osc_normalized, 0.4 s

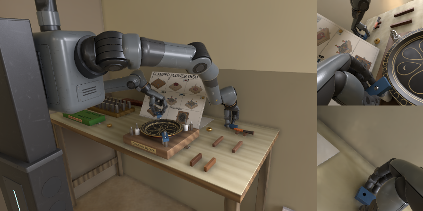R 706 -457 17, 0 -1 -100, 99 -10 0, 34, tips 17 21 124, 26 72 125, 6 72 125, -13 40 67. L 517 -119 100, -1 0 -100, -59 81 0, 19, tips 18 -29 123, 25 -65 124, 6 -65 124, -14 -43 56. Base. Camera -411 -659 469, 83 48 -29, 49 -87 -4

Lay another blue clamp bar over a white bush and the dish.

[0.000, 0.000, 0.000, 0.000, 0.000, 0.000, 0.28, 0.000, 0.000, 0.000, 0.000, 0.000, 0.000, 0.000, 0.000, 0.000, 0.000, 0.000, 0.000, -0.003, 0.003, -0.064, 0.000, 0.000, 0.000, 0.90, 0.000, 0.000, 0.000, 0.000, 0.000, 0.000, 0.000, 0.000, 0.000, 0.000, 0.000, 0.000, 0.000, 0.000, 0.000]
